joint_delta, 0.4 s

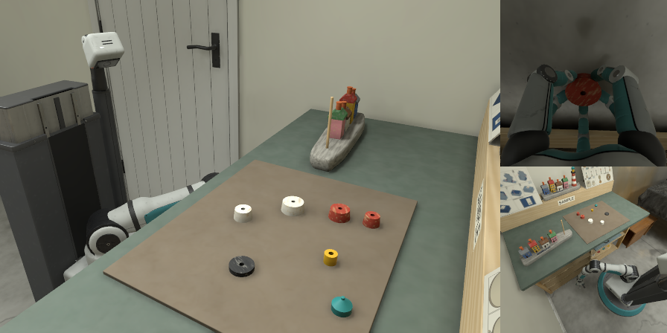R joints -44 71 93 1 16 11, 412 347 42, 0 0 -100, 84 55 0, 48, tips 0 -31 146, 31 -10 147, 18 26 146, -20 27 146, -32 -10 147. Torso joints 130. Base. Camera 839 -690 1292, -36 82 -44, 91 41 1

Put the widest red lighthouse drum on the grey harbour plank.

R481358612499531519485t500508497i486504495m493490495r507491496l514503495 B500500500
